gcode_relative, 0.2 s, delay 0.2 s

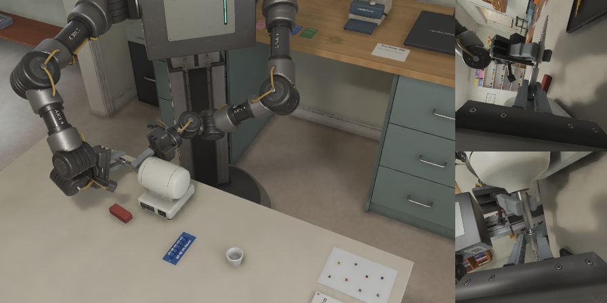R 391 -308 898, -69 61 -40, 30 -27 -92, 23. L 435 -262 895, 54 -82 -17, -13 11 -99, 14. Base. Camera 1548 -199 1876, -74 14 -66, 21 98 -3

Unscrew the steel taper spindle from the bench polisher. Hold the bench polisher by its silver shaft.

T1 G91 G1 X0.4 Y-0.6 Z-1.2 A0.0 B0.0 C0.0 S21.4
T2 G91 G1 X0.0 Y0.0 Z0.0 A0.0 B0.0 C0.0 S0.4
